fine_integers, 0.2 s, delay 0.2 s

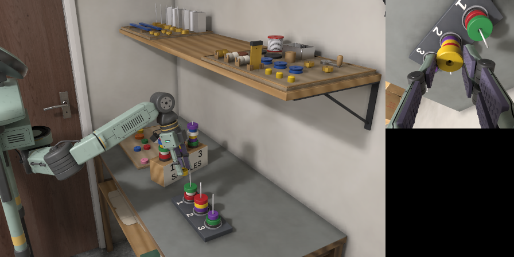R 673 -382 194, 18 -19 -97, 74 68 0, 34. Base. Camera 206 -1404 822, 41 82 -39, 89 -45 -2
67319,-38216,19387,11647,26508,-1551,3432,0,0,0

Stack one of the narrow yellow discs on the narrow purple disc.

71247,-48716,18800,11599,26393,-1678,0,-1,0,-1
